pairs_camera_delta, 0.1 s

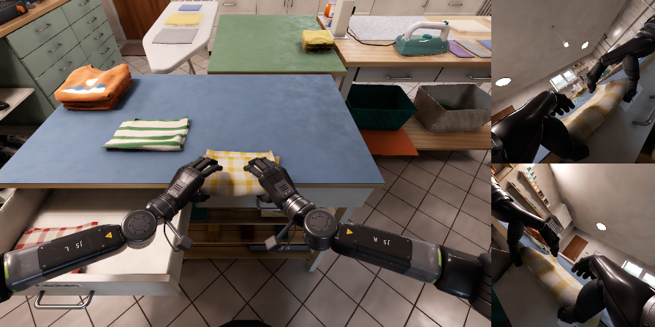R 25 52 653, -42 -1 91, -37 -91 -18, 73, tips 15 4 125, 21 91 126, 4 91 125, -13 92 122, -27 93 107. L -95 52 654, 41 -1 91, -38 91 18, 75, tips 15 -2 125, 21 -92 126, 4 -92 125, -13 -92 121, -28 -93 108. Base. Head 0 46. Camera 1386, 0 -67 -74

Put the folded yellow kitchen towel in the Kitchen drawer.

R: position x=+1 y=-5 z=+5 rotation rx=+0.1 ry=+0.0 rz=+0.0 grip=-3 thumb thumb_x=+0 thumb_y=+1 thumb_z=+0 index index_x=+0 index_y=+0 index_z=+0 middle middle_x=+0 middle_y=-2 middle_z=+0 ring ring_x=+0 ring_y=-3 ring_z=+0 little little_x=+0 little_y=-4 little_z=+2 | L: position x=-1 y=-5 z=+4 rotation rx=+0.0 ry=-0.1 rz=+0.0 grip=-4 thumb thumb_x=+0 thumb_y=-2 thumb_z=+0 index index_x=+0 index_y=+2 index_z=+0 middle middle_x=+0 middle_y=+1 middle_z=+0 ring ring_x=+0 ring_y=+3 ring_z=+0 little little_x=+0 little_y=+4 little_z=+1 | base forward=+0 left=+0 turn_left=+0.0
